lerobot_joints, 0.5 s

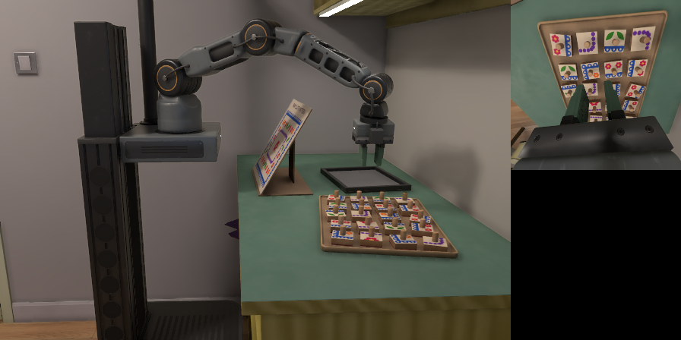R joints 30 63 55 6 64 -119, 591 -281 150, 1 10 -99, 100 -5 1, 28. Torso joints 587. Base. Camera 247 -1405 406, 4 97 -24, 100 -4 0
{"j1.pos": 29.5, "j2.pos": 62.7, "j3.pos": 55.4, "j4.pos": 6.0, "j5.pos": 64.4, "j6.pos": -119.4, "grip.pos": 29, "t1.pos": 587.2, "forward.pos": 0.0, "left.pos": 0.0, "turn_left.pos": 0.0}

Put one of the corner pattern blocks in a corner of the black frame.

{"j1.pos": 35.3, "j2.pos": 76.0, "j3.pos": 44.1, "j4.pos": 20.5, "j5.pos": 73.1, "j6.pos": -129.3, "grip.pos": 29, "t1.pos": 587.2, "forward.pos": 0.0, "left.pos": 0.0, "turn_left.pos": 0.0}
